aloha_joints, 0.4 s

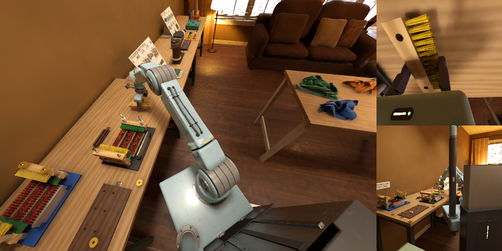R joints -5 59 6 62 -12 60 113, 740 125 852, 11 16 -98, 84 -55 0, 56. Torso joints 488. Camera 4 150 1466, 52 -28 -81, -47 -88 0
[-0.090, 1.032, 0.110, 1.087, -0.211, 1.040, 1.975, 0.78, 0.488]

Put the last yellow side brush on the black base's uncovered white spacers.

[-0.029, 0.980, 0.249, 1.152, -0.323, 1.148, 1.479, 0.65, 0.488]
